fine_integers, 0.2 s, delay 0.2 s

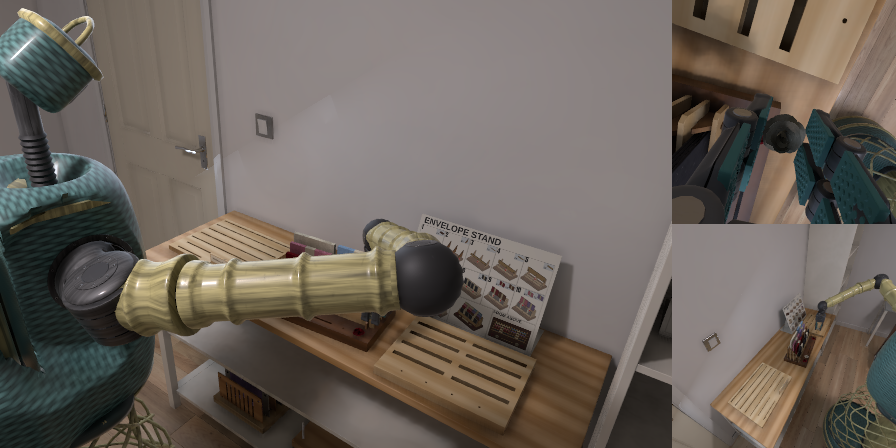R 690 -263 924, -1 -1 -100, -96 -29 1, 31. Base. Camera -136 -992 1744, 61 65 -45, 74 -67 3
68974,-26266,92398,25202,-18615,-4,3097,0,0,0

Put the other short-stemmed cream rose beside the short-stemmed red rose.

68030,-17205,91330,25469,-18427,-21,2571,2,2,2
